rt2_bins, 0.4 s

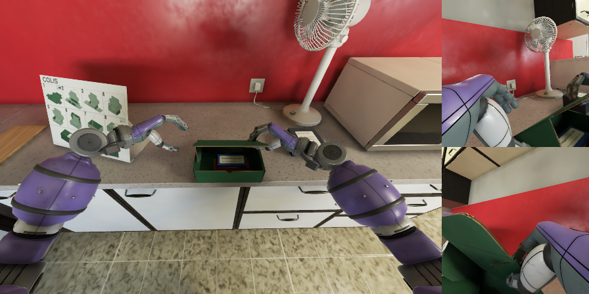R 500 -108 1031, 20 78 -59, 71 30 64, 3, tips 14 34 123, 20 52 124, 3 52 123, -13 50 121. L 490 135 1059, 15 -68 -71, -82 32 -48, 60, tips 15 -9 124, 22 -84 126, 4 -84 125, -13 -85 122. Base. Head 0 46. Camera 132 1 1386, 69 0 -72, 0 -100 0

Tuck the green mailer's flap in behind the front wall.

0 128 128 128 128 128 128 255 127 128 128 128 129 128 128 127 127 128 128 128 115 125 153 164 158 152 94 128 128 128 128 128 128 128 128 128 128 128 128 128 128 128 128 128
